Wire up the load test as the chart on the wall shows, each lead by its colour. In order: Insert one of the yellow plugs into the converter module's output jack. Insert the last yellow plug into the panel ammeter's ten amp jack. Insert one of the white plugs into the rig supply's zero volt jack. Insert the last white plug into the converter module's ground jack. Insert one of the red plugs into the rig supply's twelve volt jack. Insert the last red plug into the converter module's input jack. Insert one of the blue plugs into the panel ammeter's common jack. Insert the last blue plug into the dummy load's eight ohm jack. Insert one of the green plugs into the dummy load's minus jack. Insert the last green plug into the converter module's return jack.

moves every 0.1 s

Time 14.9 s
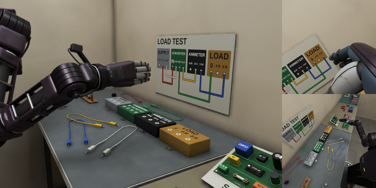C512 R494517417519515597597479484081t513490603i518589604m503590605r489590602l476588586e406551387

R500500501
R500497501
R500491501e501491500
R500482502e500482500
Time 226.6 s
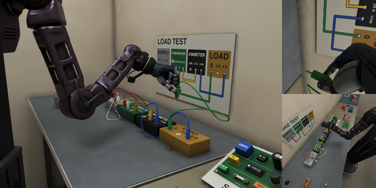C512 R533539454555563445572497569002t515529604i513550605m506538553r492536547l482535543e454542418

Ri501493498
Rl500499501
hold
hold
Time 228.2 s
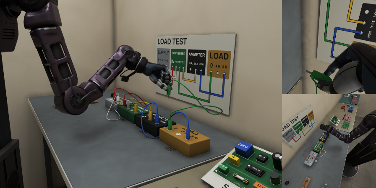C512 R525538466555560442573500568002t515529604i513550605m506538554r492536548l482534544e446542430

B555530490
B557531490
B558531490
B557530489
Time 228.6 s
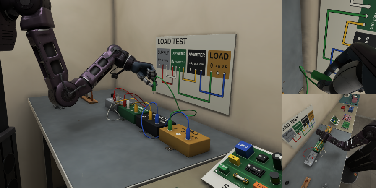C512 R514538483553560440575500566002t515529604i513550605m506538554r492536548l482534544e433542452

B553529490
B548526491
B542523493
B532517494
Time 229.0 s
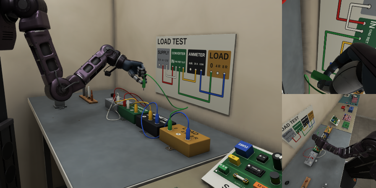C512 R503538502551560438577500564002t515529604i513550605m506538554r492536548l482534544e422542470

Rt499506498 B522512496
B511506498
hold
hold
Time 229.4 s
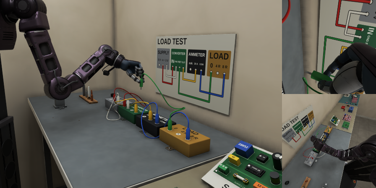C512 R501539505551560438577500564002t514529604i513550605m506538554r492536548l482534544e419542476

hold
hold
hold
hold
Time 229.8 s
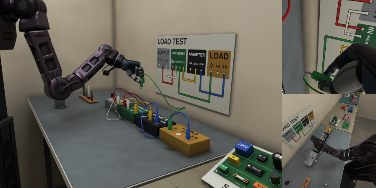C512 R501538505551560438577500564002t514529604i513550605m506538554r492536548l482534544e419542476

hold
hold
R486502495t500507498i501491497e481504504
R474508490t501510497i502488496r500500499e462507506
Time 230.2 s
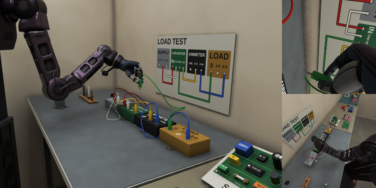C512 R498539503551560438577500564002t514529604i513550605m506538554r492536548l482534544e417543476

R470523489500501500500m500500499l500501499e455507498
R476536491e467504484
R487539495499501500500e484501477
R497533499t500512496i502488495e496500484
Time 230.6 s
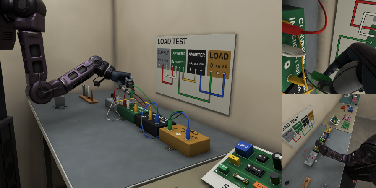C512 R491552500550560437578500563002t514529604i513549605m506538553r492536547l482535543e403545472

R502522502t501515495i503485494
R502513503t500512496i502488495r500500499
R500505502t501511497i502489496
hold
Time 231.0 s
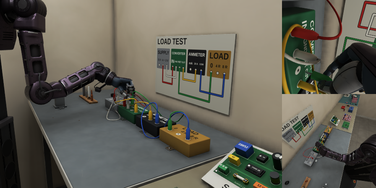C512 R491557501550560437578500563002t514529604i514549605m506538553r492536547l482535543e403545470

hold
R498506500497500496500e501499494
R497511501494500493500e502499489
R497510501495500494500e502499491
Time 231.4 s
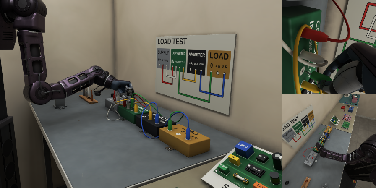C512 R491560501553553435578499563002t514529605i514549605m506538553r492536547l482535543e403545468

Rt501512496i501488495e502499496
Rt501511497i501489496
hold
hold
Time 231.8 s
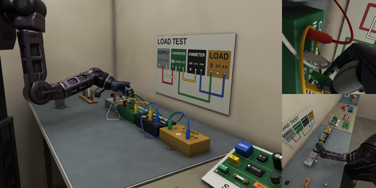C512 R491560501554553434578498563002t514529605i513549605m506538553r492536547l482535543e403544467

R499500501499500502500
R498500501498500503500
R499501501498500503500
R499502500
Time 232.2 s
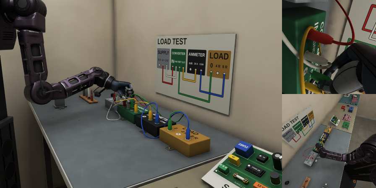C512 R491561501552553433578502563002t514529605i513549605m506538553r492536547l482535543e404544468

R499503500
R499504500
R499505500
R499505500t500514495i502487495
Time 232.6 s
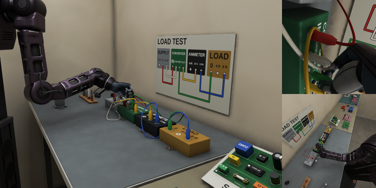C512 R491562501552553433578502563002t513529605i513549605m506538553r492536547l482535543e404544468

R499506500t501516494i503485494
R499507500t502518493i503483493
Rt502520492i503480492
Rt503522490i504478490
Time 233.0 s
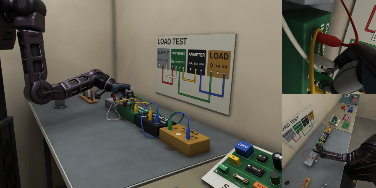C512 R491563501552553433578502563001t512530604i514550605m506538553r492536547l482535543e404544468

Rt504524489i505475488
hold
hold
hold
R499500500t504521491i504477489r500500501
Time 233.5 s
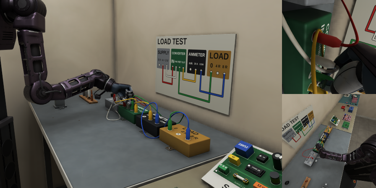C512 R491564501552553433578502563000t511531604i513550605m506538553r492536547l482535543e404544468

R499499500t503511496i502487495m500499504r500499503l500500501
R499497499503500503500t502499500i500499499m500499508r500498507l500499503
R499495499507500505500t501495501i499503500m500499505r500499504l501498504
R500493499511500508500t501495501m500500503l500499503
